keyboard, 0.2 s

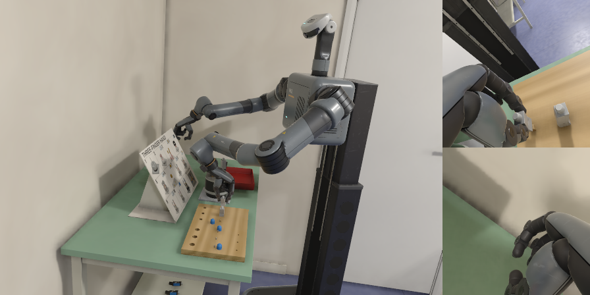R -163 510 1792, 1 100 0, -99 1 16, 7, tips 17 30 107, 25 63 109, 6 44 75, -13 40 67. L 58 604 1315, 0 100 0, -99 0 -17, 3, tips 16 -32 123, 25 -59 125, 6 -45 65, -13 -42 57. Base. Camera 679, 2 29 96, 100 -8 0

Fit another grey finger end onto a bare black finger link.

L> a2 r27 w6 q5 x3 thumb 0 4 1 index 0 -3 1 ring 0 -1 -1
